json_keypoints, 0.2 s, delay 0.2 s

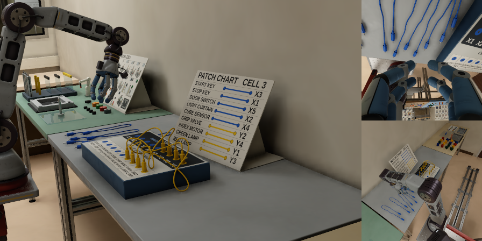R 704 -47 180, -42 -22 -88, 32 -94 8, 22, tips 19 -19 147, 18 19 146, -18 19 147, -18 -19 147. Base. Camera 219 -1824 510, 41 88 -23, 90 -43 -6
{"arm": {"points": [755.1, -20.7, 285.8, 697.6, -27.5, 178.6, 711.2, -67.2, 182.1], "thumb": [18.5, -19.3, 146.8], "index": [18.4, 18.8, 146.4], "middle": [-18.4, 19.0, 146.6], "ring": [-18.4, -19.1, 146.8]}, "base": [0.0, 0.0, 0.000]}

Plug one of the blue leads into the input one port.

{"arm": {"points": [815.1, -61.1, 232.1, 737.1, -91.7, 143.6, 759.1, -127.5, 146.6], "thumb": [18.5, -19.6, 146.8], "index": [18.4, 18.9, 146.3], "middle": [-18.4, 18.8, 146.5], "ring": [-18.4, -19.6, 146.8]}}
